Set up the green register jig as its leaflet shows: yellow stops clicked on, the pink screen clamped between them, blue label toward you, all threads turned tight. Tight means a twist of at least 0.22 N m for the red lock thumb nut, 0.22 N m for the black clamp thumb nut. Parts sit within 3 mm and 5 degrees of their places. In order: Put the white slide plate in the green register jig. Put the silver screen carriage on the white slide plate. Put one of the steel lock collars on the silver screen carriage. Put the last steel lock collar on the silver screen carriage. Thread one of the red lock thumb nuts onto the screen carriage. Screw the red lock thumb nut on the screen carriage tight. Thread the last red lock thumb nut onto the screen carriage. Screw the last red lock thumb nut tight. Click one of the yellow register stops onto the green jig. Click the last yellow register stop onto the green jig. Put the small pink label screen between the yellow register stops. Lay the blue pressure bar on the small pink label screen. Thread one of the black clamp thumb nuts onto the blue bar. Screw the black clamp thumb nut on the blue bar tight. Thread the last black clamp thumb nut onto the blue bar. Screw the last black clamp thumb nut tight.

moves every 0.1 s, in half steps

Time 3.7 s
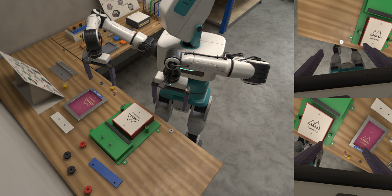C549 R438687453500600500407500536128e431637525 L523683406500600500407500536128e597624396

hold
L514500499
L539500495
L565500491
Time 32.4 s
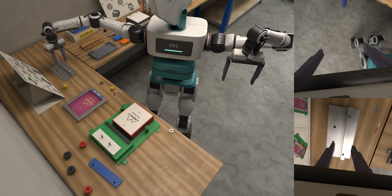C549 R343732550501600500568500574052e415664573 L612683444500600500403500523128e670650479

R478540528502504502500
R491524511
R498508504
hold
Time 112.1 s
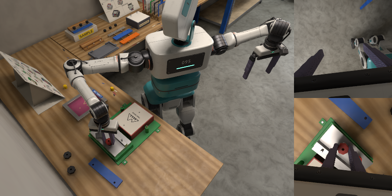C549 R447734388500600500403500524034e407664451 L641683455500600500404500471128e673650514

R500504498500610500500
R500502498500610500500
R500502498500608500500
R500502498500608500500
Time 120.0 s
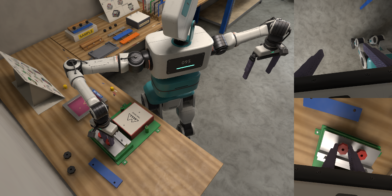C549 R447734388500600500420500561031e407664451 L641683455500600500404500471128e673650514

R500500500500610500500
R500500500500610500500
R502500500500610500500
R502500498500608500500
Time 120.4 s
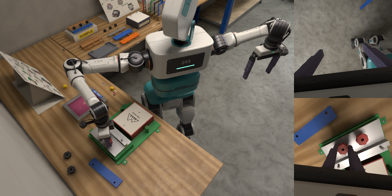C549 R447734388500600500492500600031e407663452 L640683455500600500404500471128e673650514

R502500498500608500500
R502500498500610500500e500506496
R502500498500610500500
R502500498500610500500
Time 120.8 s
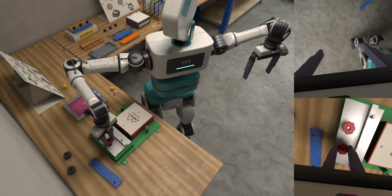C549 R447734388500600500568500573031e407664452 L640683455500600500404500471128e673650514

R500500498500610500500
R500500498500608500500
R500500496500608500500
R500500496500610500500
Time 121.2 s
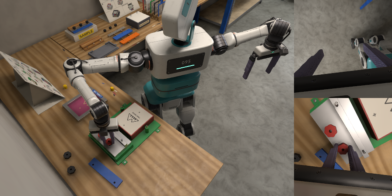C549 R447734388500600500600500499031e407663452 L641683455500600500404500471128e673650514

R500500496500610500500
R500500496500610500500e498508498
R500500496500610500500
R500500496500610500500
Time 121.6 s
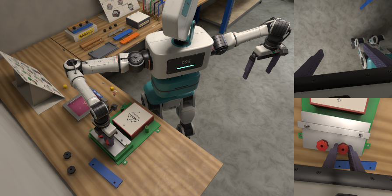C549 R447734388500600500566500425031e407664451 L641683455500600500404500471128e673650514

R498500498500610500500
R498500498500610500500
R498500498500610500500
R498500498500610500500
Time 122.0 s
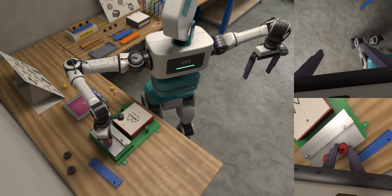C549 R447734388500600500488500401031e407663451 L641683455500600500404500471128e673650514

R498500498500610500500
R498500498500602500514
R498500498500564500500
R498500500500526500500
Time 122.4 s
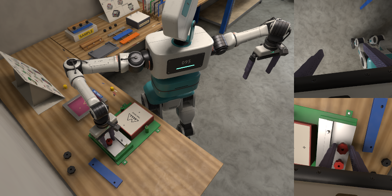C549 R447734388500600500434500425045e407663451 L641683455500600500404500471128e673650514

hold
hold
hold
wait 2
R500500500500454500500
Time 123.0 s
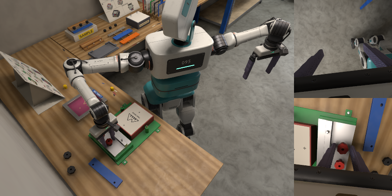C549 R447734388500600500437500423045e407663452 L641683455500600500404500471128e673650514

R500500500500408500500e498508500
R500500500500392500500
R502500498500390500500
R500500500500390500500
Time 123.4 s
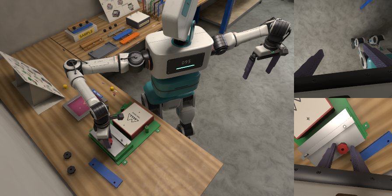C549 R447734388500600501514501401045e407664451 L641683455500600500404500471128e673650514

R500500500500390500500
R500500500500392500500
R500500500500392500500
R500500500500390500500
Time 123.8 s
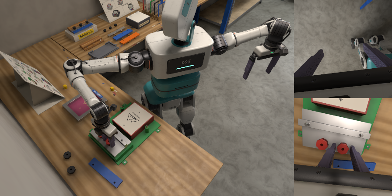C549 R447734388500600501582501443045e407663451 L641683455500600500404500471128e673650514

R500500500500390500500
R500500500500390500500
R500500500500390498500
R500500500500392498500e498506502
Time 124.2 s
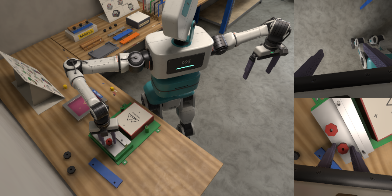C549 R447734388500600501597500524045e407663451 L641683455500600500404500471128e673650514

R500500500500392500500
R500500498500390500500
R500500500500390500500
R500500500500392500500
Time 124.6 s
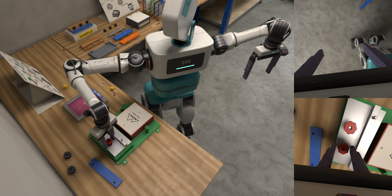C549 R447734388500600500548500588045e407664451 L641683455500600500404500471128e673650514

R500500500500392500500
R500500500500390500500
R500500500500390500500
R500500500500390500500
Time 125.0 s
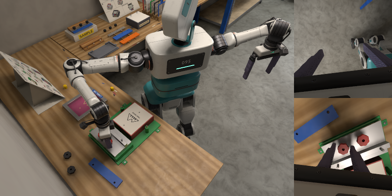C549 R447734388500600500467500594045e407663451 L641683455500600500404500471128e673650514

R500500500502392500500e498504500
R500500500502392500500
R500500500500390500500
R500500500500390500500
